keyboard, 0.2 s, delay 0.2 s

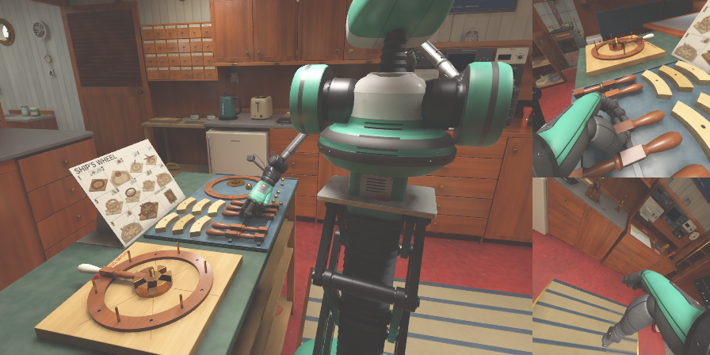R 550 87 1368, 0 100 0, 43 0 91, 96, tips 15 -12 123, 21 106 124, 4 106 125, -13 107 122, -28 104 102. L -87 522 1066, -46 88 11, 23 0 97, 14, tips 15 -31 124, 23 -60 125, 6 -61 125, -10 -40 60, -21 -40 54. Base. Camera 558, -1 34 94, 100 2 0

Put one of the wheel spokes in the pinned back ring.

L> a1 r14 s1 x14 ring 0 -1 -1 little 0 -1 -2
